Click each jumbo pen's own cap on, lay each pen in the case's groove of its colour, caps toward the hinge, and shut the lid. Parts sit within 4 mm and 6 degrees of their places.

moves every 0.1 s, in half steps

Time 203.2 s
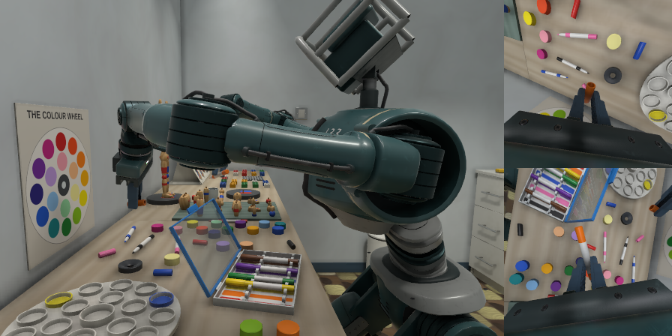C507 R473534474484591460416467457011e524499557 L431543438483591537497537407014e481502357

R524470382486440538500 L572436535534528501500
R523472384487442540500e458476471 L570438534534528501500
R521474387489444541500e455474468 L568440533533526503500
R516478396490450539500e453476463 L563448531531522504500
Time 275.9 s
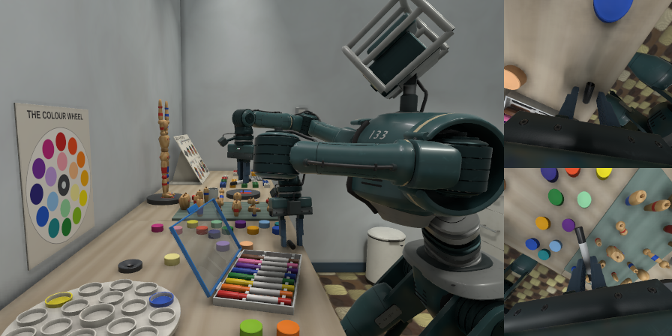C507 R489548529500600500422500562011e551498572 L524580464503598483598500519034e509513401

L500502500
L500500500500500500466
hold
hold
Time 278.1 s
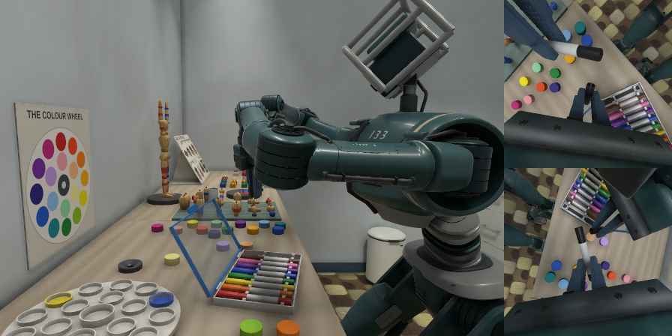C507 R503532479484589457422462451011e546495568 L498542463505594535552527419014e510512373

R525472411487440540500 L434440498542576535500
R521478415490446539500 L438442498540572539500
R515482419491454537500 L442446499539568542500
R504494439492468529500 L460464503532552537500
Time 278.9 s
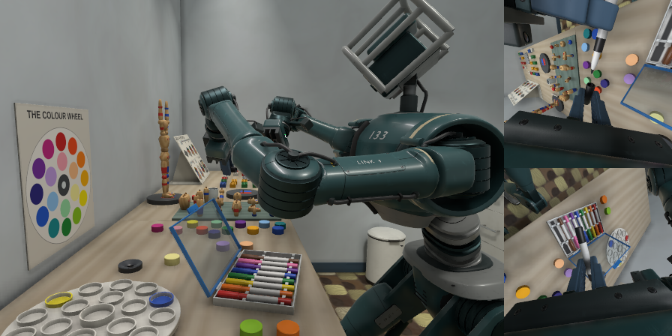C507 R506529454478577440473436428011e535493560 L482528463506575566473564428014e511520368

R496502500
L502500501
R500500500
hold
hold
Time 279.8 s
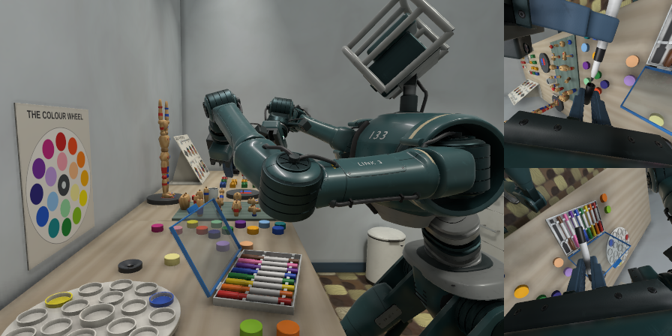C507 R505529454478577440473436428011e535493560 L483529464505575566473564428014e512521367

R487500505 L512500497
R487500505 L513500495
R484500506 L516500494
R484500506 L516500494
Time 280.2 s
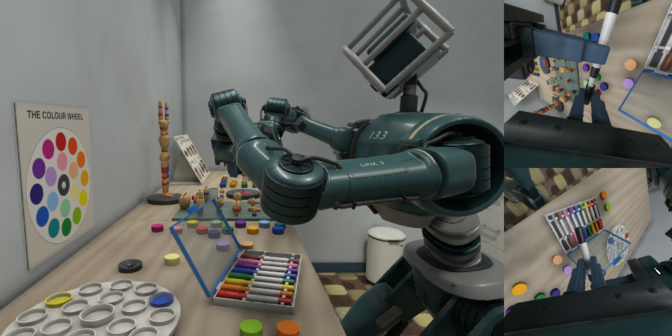C507 R501529455478577440473436428011e535494560 L487529463504575566473564428014e512521365

R484500506 L515500495
R485498505 L513500495
R485498505 L513500495
R482500506 L518500494
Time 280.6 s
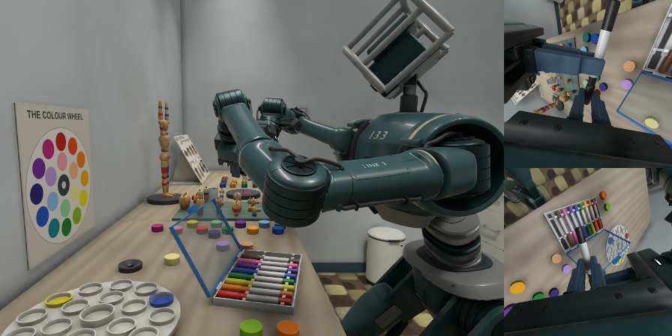C507 R500529456480577439474436428011e534495560 L488529462502575566474564428014e513522364

R476500510 L525500493
R471500512 L529500493
L530500495
R470498514
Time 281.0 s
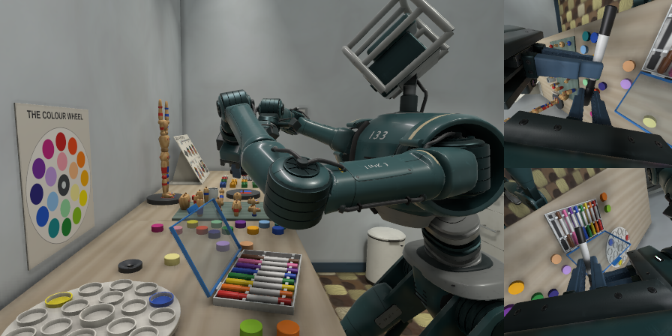C507 R500530456481577438474436428011e534496560 L488529461500575567474564428014e513522362

hold
hold
R481498509 L520500500
R486498507 L512500503
R491498505 L507500503
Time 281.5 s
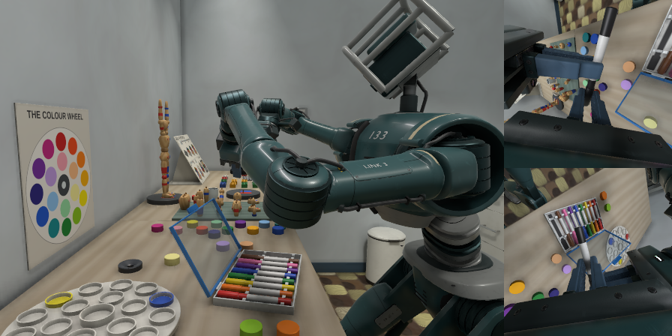C507 R500529456480577439474436428011e534496560 L488529461502575566474564428014e513522363

R495498502 L504500502499504497512
R497500501 L504502502
hold
hold
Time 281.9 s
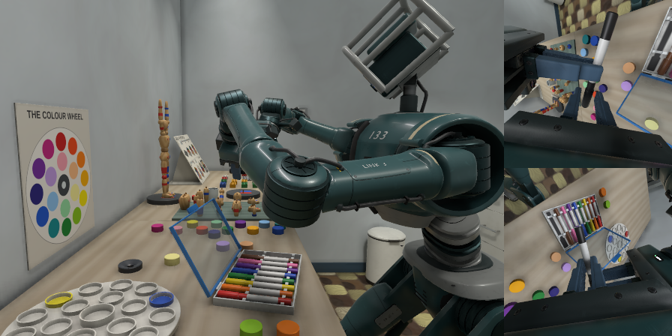C507 R499529456477577440473436428011e534495560 L489529462504575566473564428026e513522363

hold
hold
R501502503 L499490491
R502508505502500501500e504496502 L498478480500500500505
R505520504509500499500e496492494 L503470458
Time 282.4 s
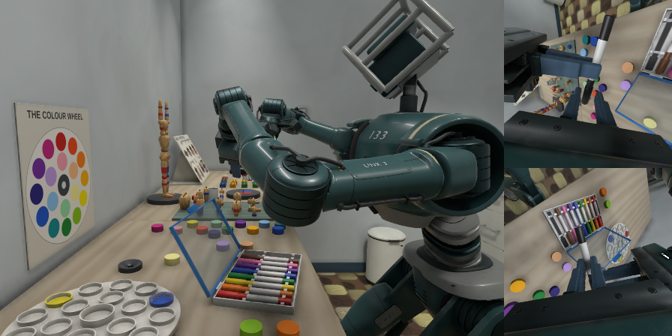C507 R499530457477577440473436428011e535495561 L489527460504575566474564428027e513521362

R507534499517498496500e483488480 L512470436500502500507
R512554488532496492500e460476451 L525482411
R516570478546494489500e440464420 L535496397
R521578472556494487500e430460392 L541508387
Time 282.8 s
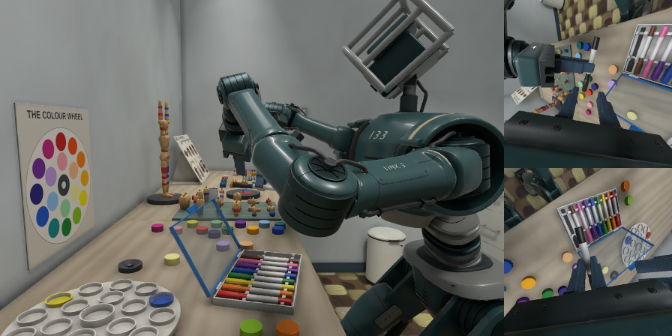C507 R502541454483589458473455415011e527490551 L493523443504575566473564428034e520521349

R523582471558494486500e430468373 L545512384
R523584471557492483500e437482361 L547514383
R524584469557492483500 L546514385
R522580468555492484500 L545514389e601502419
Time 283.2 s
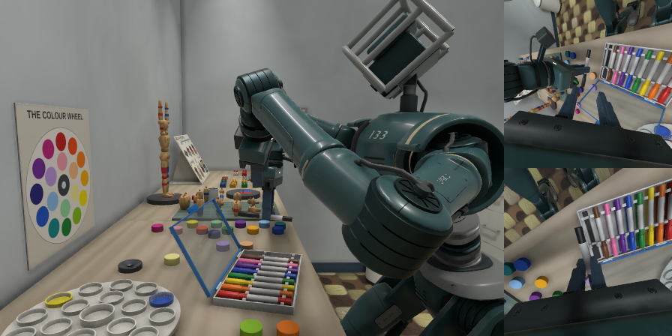C507 R507559448496600498474498403011e514486521 L503526418504575566473564428034e538525329

R521572472550492484500 L541512398
R516556478538494488500 L532508420
R511536485524496490500 L520506448
R505518493510498496500 L510504476
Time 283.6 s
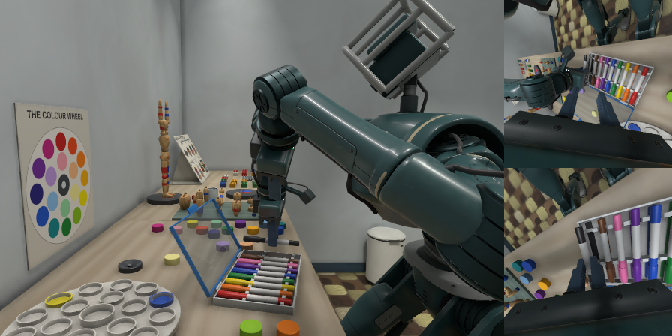C507 R510571443505596527480528406011e509493498 L510528401504575566473564428034e555524318

hold
hold
hold
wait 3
R498500499
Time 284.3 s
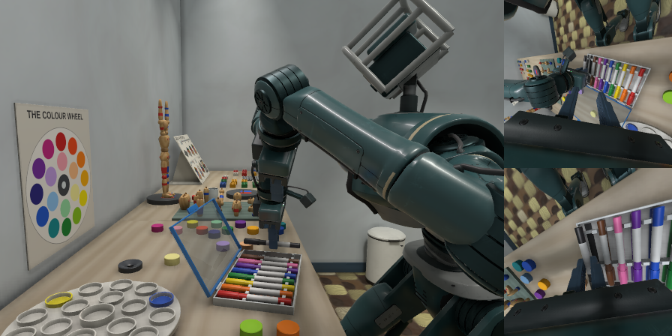C507 R510572443505596528480529406011e509493497 L511528400504575566473564428034e556524318

hold
hold
hold
R501506498501500498500
R502514496
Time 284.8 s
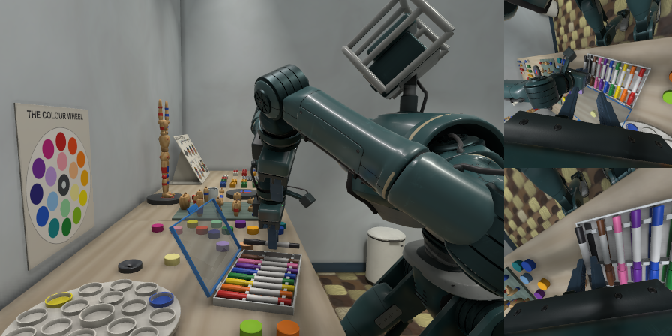C507 R510572443505596528480529406011e509494497 L511528400504575566473564428034e556524318

R502522496501498498500
R499526497
R499522497e499506493
R500516500500500500510
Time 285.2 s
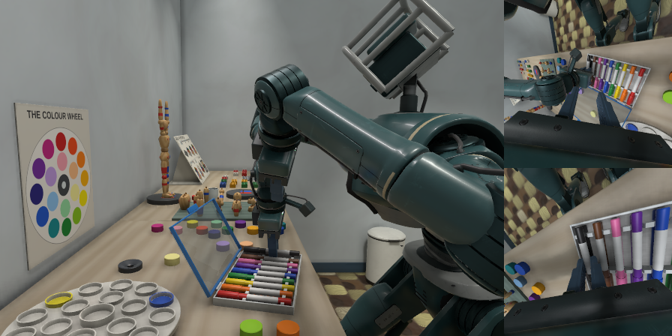C507 R510577442506595529481530406011e508496495 L510528400504575566473564428034e556523318

R500508500500500500505
hold
hold
hold
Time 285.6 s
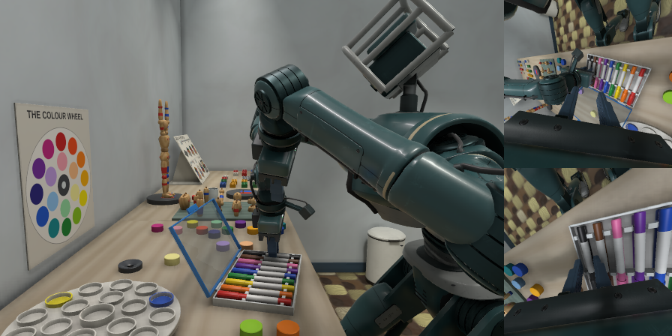C507 R510578442506595529481530406021e508497495 L511528400504575566473564428034e556523318

hold
hold
hold
hold
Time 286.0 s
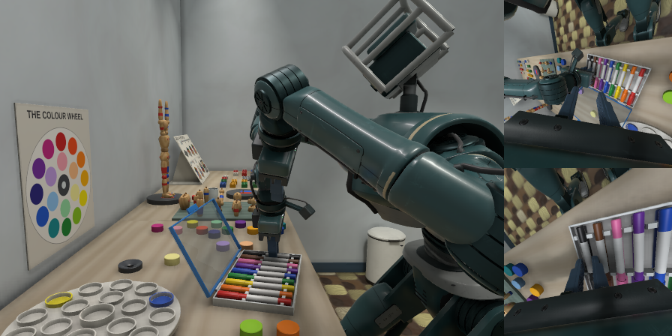C507 R510578442506595529481530406016e508497495 L511528400504575566473564428034e556523318

hold
R500492500
R499482497
R496462498499504502500
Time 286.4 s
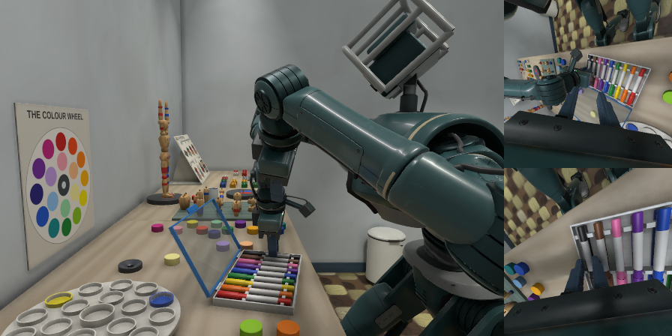C507 R510577442506596529481530406016e509496495 L511528400504575566473564428034e556523318

R490442502498510504510
R479418515500522506500e514450530
R468400525498534510521e520440541
R457388534496544514500e526438552
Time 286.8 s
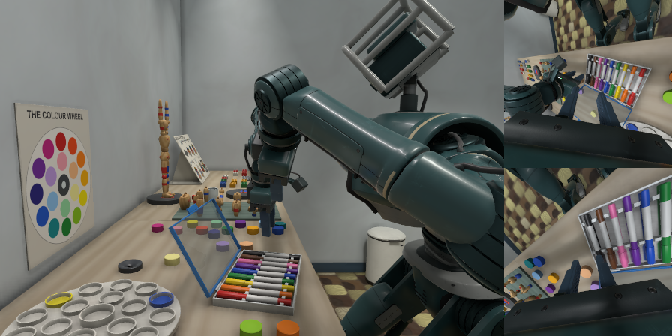C507 R507563444506596527470528409030e511486501 L510528400504575566473564428034e556523318

R450386542496552516513e529442556
R446392545496560516500e530448552
R443406548496564516504e528458547
R434436553495570517500e523474544
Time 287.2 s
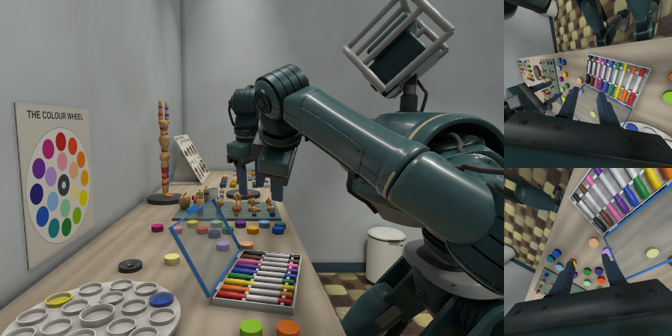C507 R495537454505598520429518432050e517475513 L511528400504575566473564428034e556523318

R425462559493580517500e518486545
R423486563493586517500e513496542
R420496566491590516500e508504538
R417500567492590514500e506508533
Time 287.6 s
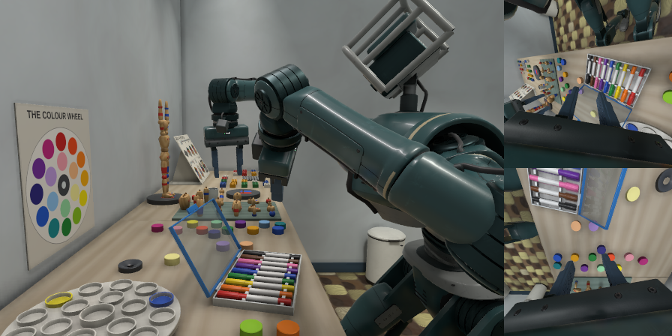C507 R478532467503599512401505486050e520474522 L511528400504575566473564428034e556523318

R417500567491590511500e502510527
R421500564490588509500e498512521
R425502559491580507500e495514511
R444502546493560506500
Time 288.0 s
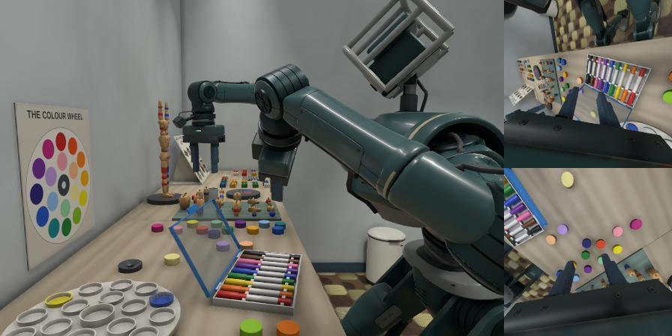C507 R463532480502600503409500542050e520477526 L511528400504575566473564428034e556523318

R463500530497542503500
R483500515499520502500
R494500504499506502500
hold
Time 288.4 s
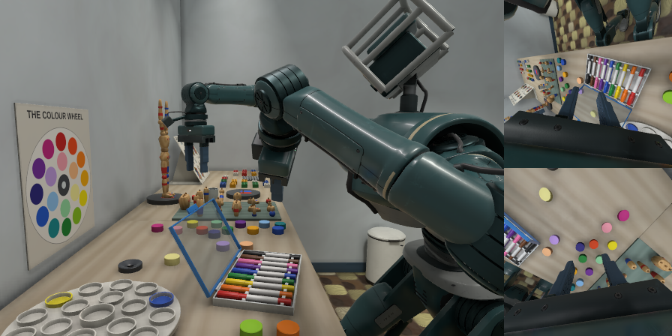C507 R456532485500600500423500564050e519478526 L511528400504575566473564428034e556523318

R501500498
B500500501
B499499508
B497498521
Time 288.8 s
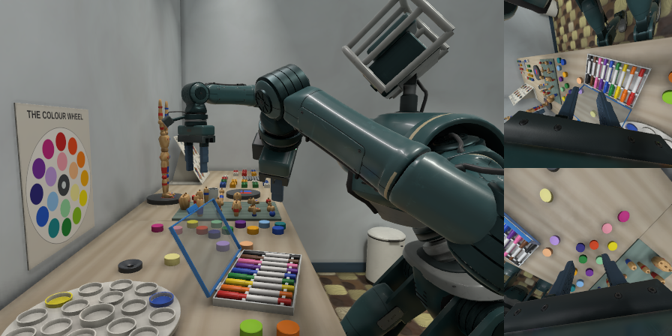C507 R456532484500600500423500563050e519478526 L511528399504575566473564428034e557523318

B495496537
L501500498 B492495551
B490493562
B489492569
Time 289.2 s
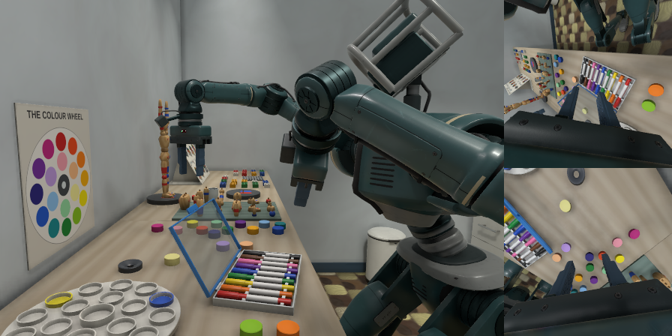C507 R455532466500600500414500552050e511478516 L521528390495575566484564425034e578523316

B489491572
B489492573
B490492570
B491493564
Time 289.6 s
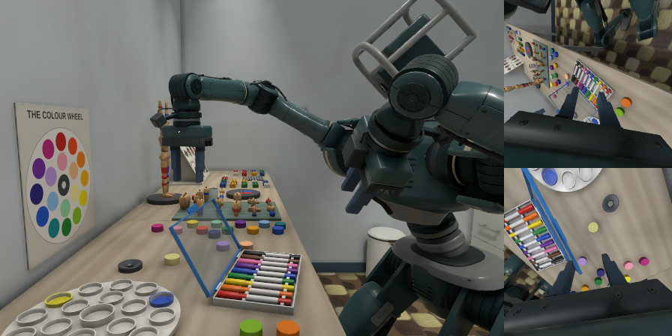C507 R458532443500600500406500535050e503478500 L537528380482575563498564423034e611523319

B492494553
B494496540
B496497525
B499499511
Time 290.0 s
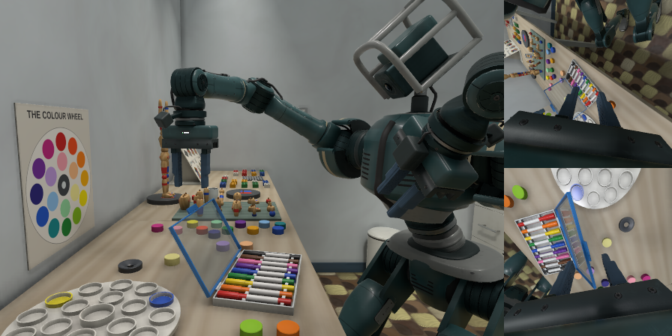C507 R464532424500600500402500520050e500478490 L551528374473575560510564424034e630523323

hold
hold
hold
hold
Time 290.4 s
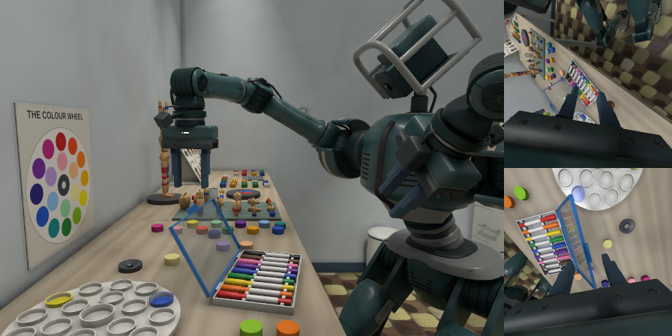C507 R464532424500600500402500520050e499478490 L551528374473575560510564424034e630523323

hold
R499510502
R499524502
R497540503
R497548503
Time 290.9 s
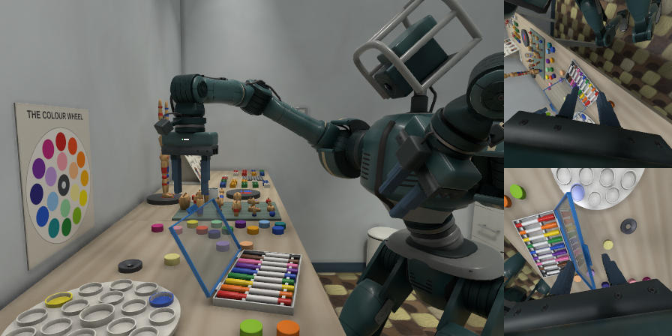C507 R463537424500600500402500520050e498480491 L552528374473575560510564424034e630523324

R497554501
R502552501500500500496e493514501
R507542499
R519530497501500503491
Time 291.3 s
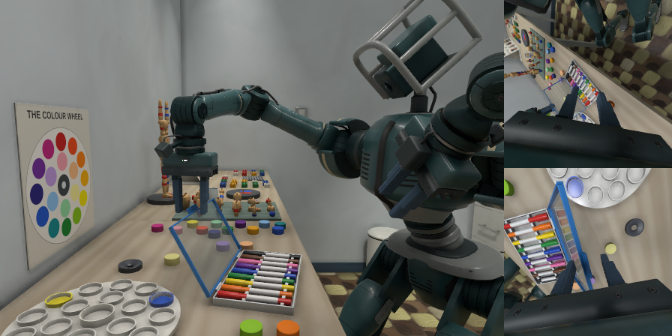C507 R464547424500600500402500520046e497483491 L551528374473575560510564424034e630523324

R537508494502500505500
R554488490502500510495
R568478488502500516500
R573480485504500521500e531448494
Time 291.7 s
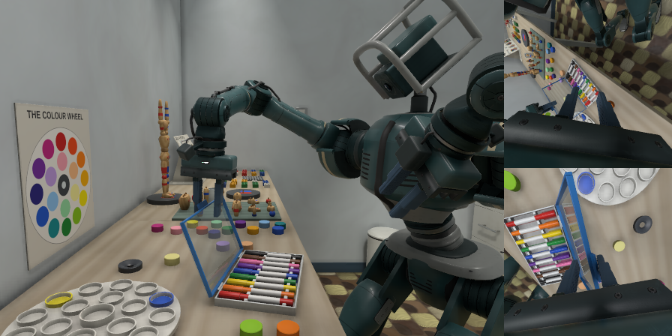C507 R472547423494600501402494520033e499478492 L551528374473575560510564424034e630523324

R576484484507500529500
R577488487509500536500
R575496486507500540500
R573508487507500540504
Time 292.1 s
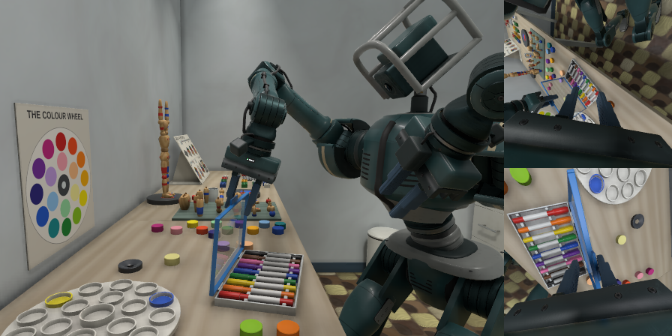C507 R491544419467594506408467519033e508466486 L552528374473575560510564424034e630523324

R573522487508500534500
R571530486506500526509e555478426
R564540488505500519500
R559550490503500514505
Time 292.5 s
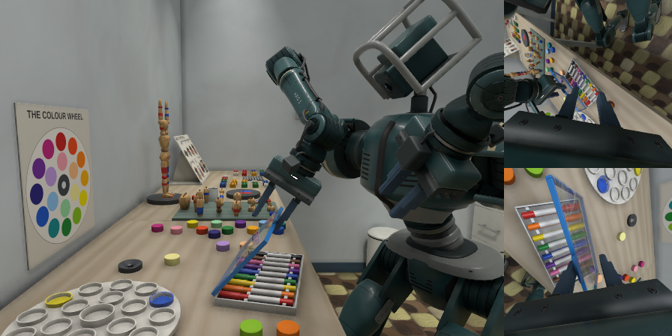C507 R505550416448585511417447517042e520461471 L552528374473575560510564424034e630523323

R550558491502500510500
R541560491501500507500
R531558494
R523554497500500500505e486542466
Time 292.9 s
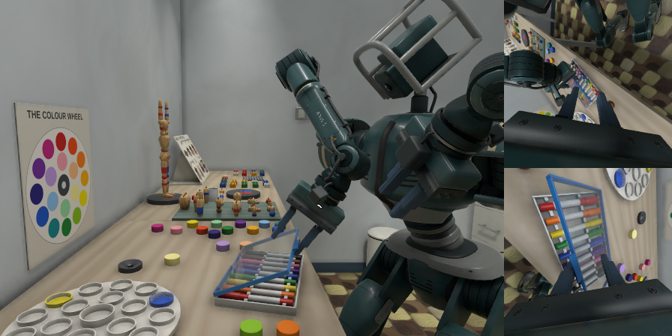C507 R515563414443582511420442516047e524466458 L552528374473575560510564424034e630523323

R514548497e468550478
R510540498e467548486
R508532497e477540488
R510524498499500497500e484530491
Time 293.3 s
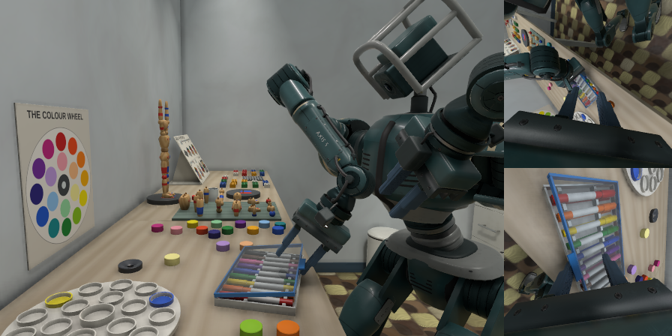C507 R517572414444582512420442516052e518476454 L552528374473575560510564424034e630524324

R515510495498500490500e483516504
R521500496495500481496
R523494497490500457500
R521488496488500436496
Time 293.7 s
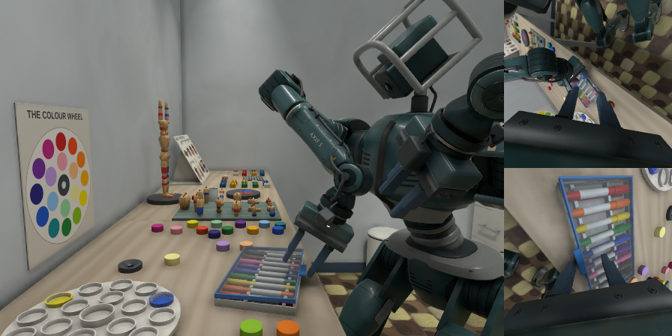C507 R521573413458590508411457518048e512479459 L552528374473575560510564424034e630523324

R517490496488500432500
R515496495488500441500
R510506498492500462500
R504516500496500483500
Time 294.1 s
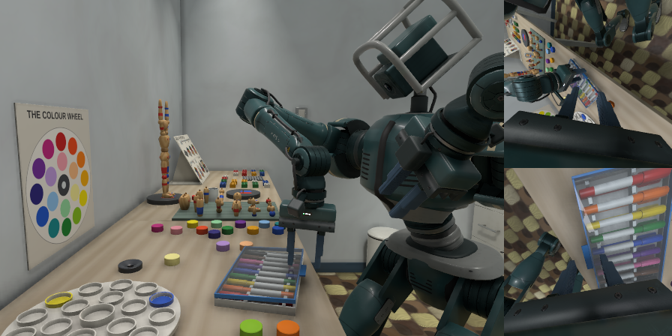C507 R524572412498600501402498520044e498487475 L551528374473575560510564424034e630523324

R503522499
R500522500
R500520500500500500500
R500516500
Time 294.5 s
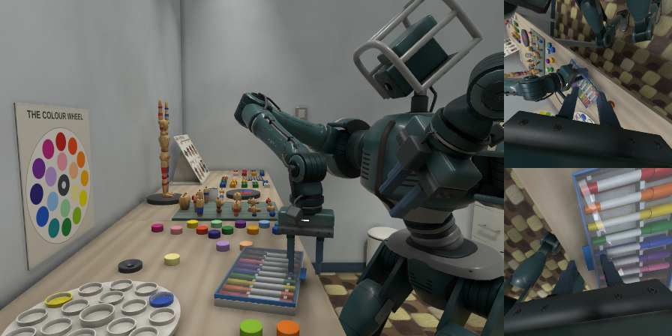C507 R524575412499600500402499520044e498490475 L552528374473575560510564424034e630523324

R500516500
Re502502494
hold
hold
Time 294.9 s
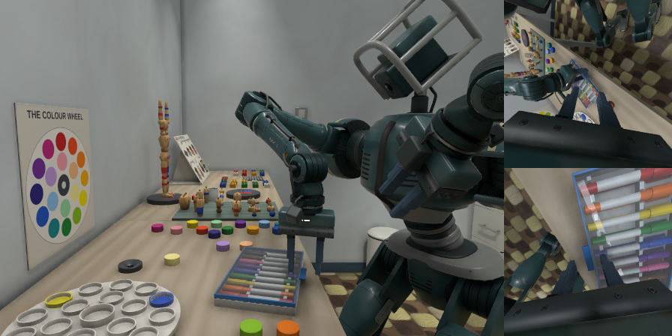C507 R524575412499600500402499520044e498489475 L552528374473575560510564424034e630524324

R500508500
R500498500
R500480500
R498456504
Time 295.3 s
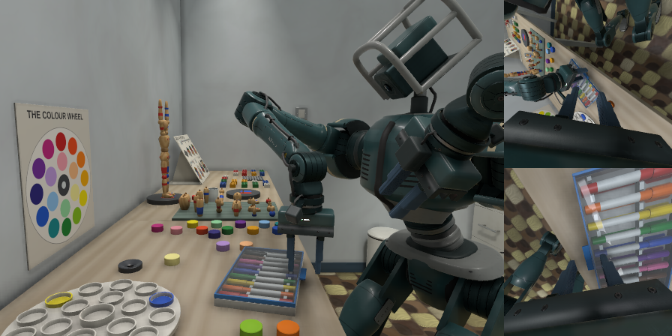C507 R524574412499600500402499519044e498488475 L551529374473575560510564424034e630524323

R496438514
R494434530
R489432552e501462565
R486434568e503462581
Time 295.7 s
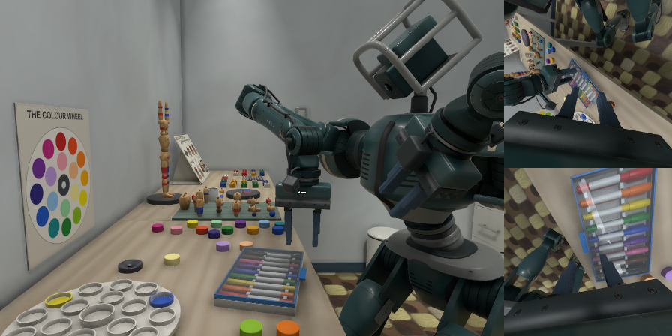C507 R523560418500600500402500520044e498482485 L551528374473575560510564424034e630523324

R485436576
R486444574
R488458558
R493474538
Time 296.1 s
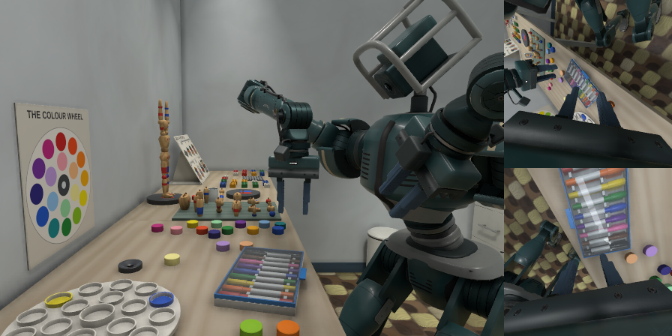C507 R520548433500600499402500520044e499478504 L552528374473575560510564424034e630523324

R497488518
hold
hold
hold
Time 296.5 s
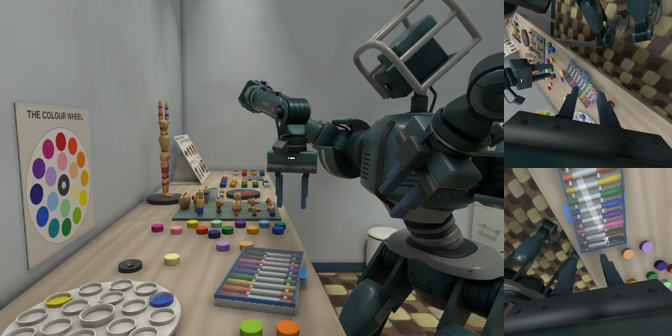C507 R520546435500600500402500519044e499477506 L552528374473575560510564424034e630523324

hold
hold
hold
hold
